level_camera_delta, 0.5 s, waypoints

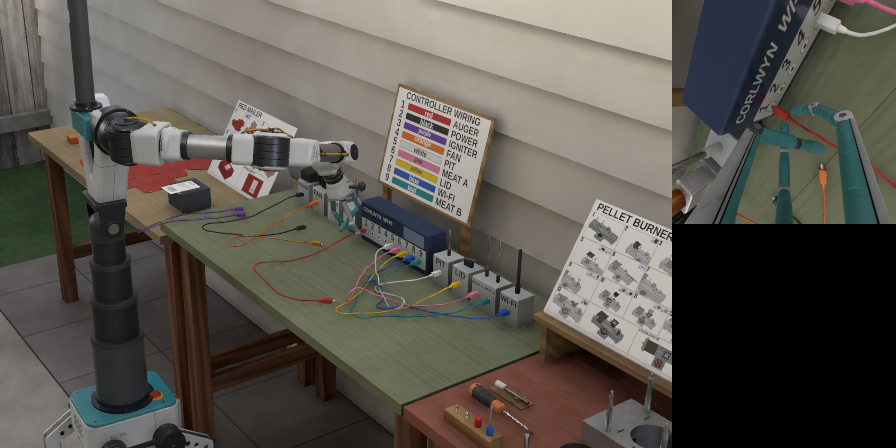R 63 1279 2917, 36 91 23, -76 42 -49, 49, tips 0 53 154, 17 10 200, -17 10 199. Base. Camera 1330, 0 40 92, 100 0 0

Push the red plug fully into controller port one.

R493502496501499500496i493496499m507496499 B501501500
